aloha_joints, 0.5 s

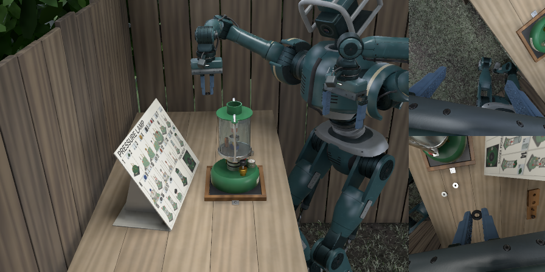R joints 128 53 -109 104 -66 97 -11, 423 -259 279, 0 -1 -100, 86 -52 0, 19. L joints -8 126 37 119 -46 92 -135, 314 273 332, 0 0 -100, 0 -100 0, 110. Torso joints 351. Base. Camera 1272 1047 881, -48 -75 -45, -83 55 -4
[-0.136, 2.197, 0.646, 2.081, -0.809, 1.614, -2.361, 1.00, 2.227, 0.934, -1.894, 1.812, -1.154, 1.699, -0.186, 0.17, 0.351, 0.000, 0.000, 0.000]

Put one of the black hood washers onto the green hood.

[-0.136, 2.196, 0.645, 2.081, -0.809, 1.614, -2.361, 1.00, 2.240, 0.617, -1.798, 1.687, -1.013, 1.688, 0.014, 0.08, 0.350, 0.000, 0.000, 0.000]
